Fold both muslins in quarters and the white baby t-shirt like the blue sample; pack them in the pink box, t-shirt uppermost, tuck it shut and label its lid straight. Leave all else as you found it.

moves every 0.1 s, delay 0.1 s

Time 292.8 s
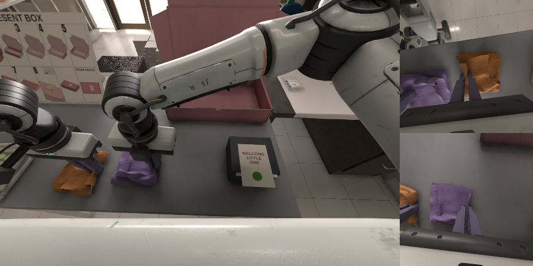C555 R464607295491600501599509495008e543522303 L421607291491600501401491506010e363537252 E500555

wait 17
L499504499
hold
R500505500 L499503500
hold
R500504500
hold
hold
hold
hold
hold
hold
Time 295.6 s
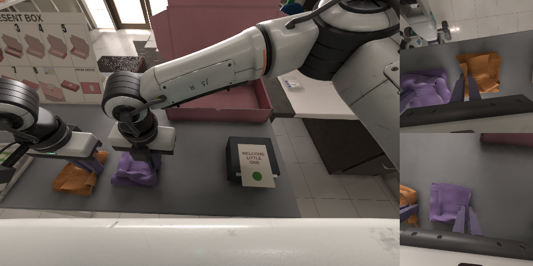C555 R464607295491600501599509495008e543522303 L421607291491600501401491505010e363537252 E500555

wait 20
R500501500 L499500499
R500498500 L499497499
R500495500 L500494500
R500493500500500500495 L500492500
R500490500 L499490501
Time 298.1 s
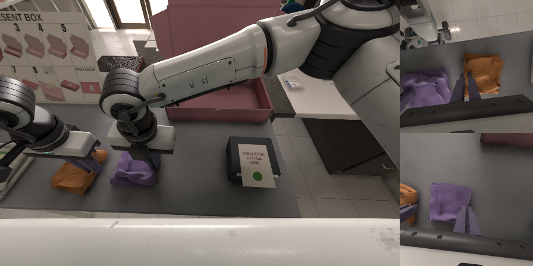C555 R464605295491600500599509495006e543521303 L421605291492600500401492505009e363536252 E500555

R500487500 L498487501
R499484500 L497484500
R498482500 L496482500
R497485500 L496484500
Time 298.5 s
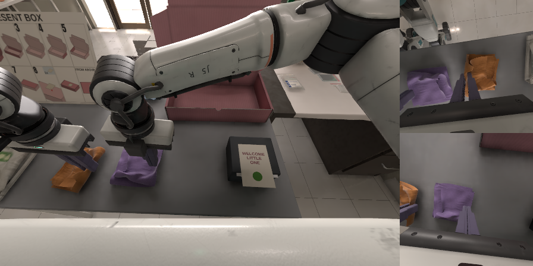C555 R464599295491600500599509495000e544518302 L420598291492600501401491505009e362535250 E500555

R498493500
L499499500
R500500500
L500500500
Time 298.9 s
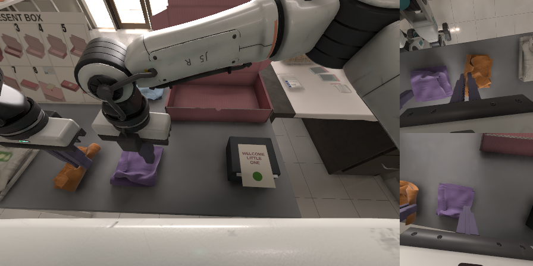C555 R463596295491600500599509495000e543517302 L419595291491600500401491506009e362534250 E500555

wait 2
L500499500
L499497500
L498494500
L497492500
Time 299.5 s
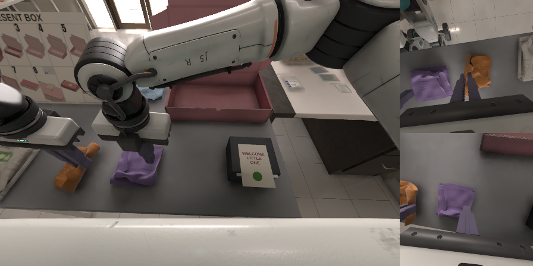C555 R463596295491600500599509495000e543517302 L419594291491600500401491506009e362534250 E500555

L496489500
L494487501
L493484501
L492481501500499500500
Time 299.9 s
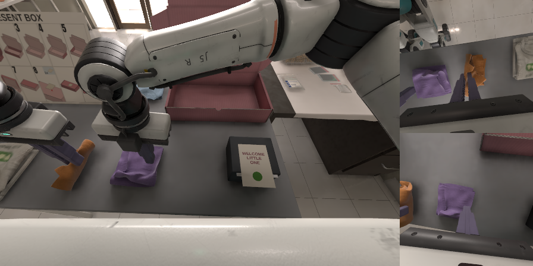C555 R463596295491600500599509495000e543517302 L416588291492600500401492505009e362533248 E500555

L490478501500497500500
L488475501500495499500
L486471502500493498500
L486470503500492497500
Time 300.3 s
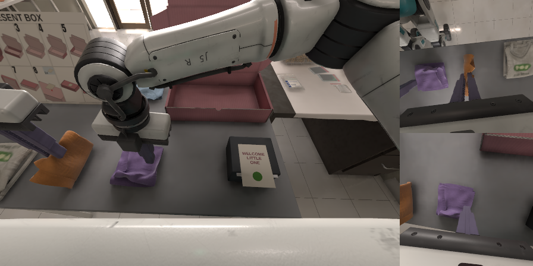C555 R463596295491600500599509495000e543517302 L411577292493600500400493498009e361532245 E500555

L488474504500491498500
L492479504500489498500
L497485505500486499500
L500489506501484500500
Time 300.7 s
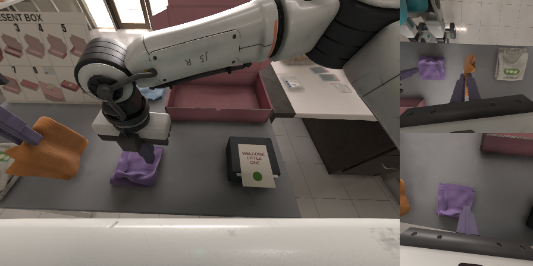C555 R463596295491600500599509495000e543517302 L408567294497600499402497481009e361530246 E500555

L501491507501483500500
L501491508500482500500e502493507
L501492509500482500500e502492507
L501492511501482499500e503492507
